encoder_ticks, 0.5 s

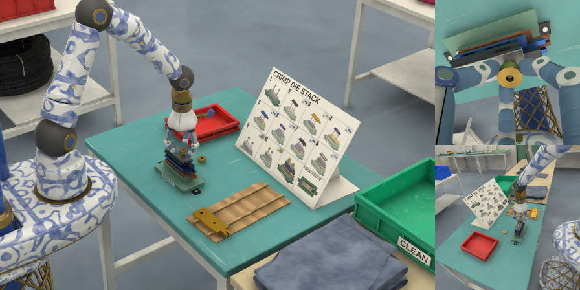R joints -20 25 -28 119 19 40 117, 453 -24 123, 0 0 -100, -74 -67 -1, 22, tips 0 -18 145, 18 12 146, -17 8 145. Torso joints 548. Base. Camera -522 -1468 1279, 51 66 -55, 80 -60 1
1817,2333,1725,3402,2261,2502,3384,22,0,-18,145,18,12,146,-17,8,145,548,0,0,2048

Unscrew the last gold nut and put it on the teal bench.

1966,2310,1901,3401,2142,2489,2724,7,0,-12,143,8,4,141,-6,4,141,548,0,0,2048
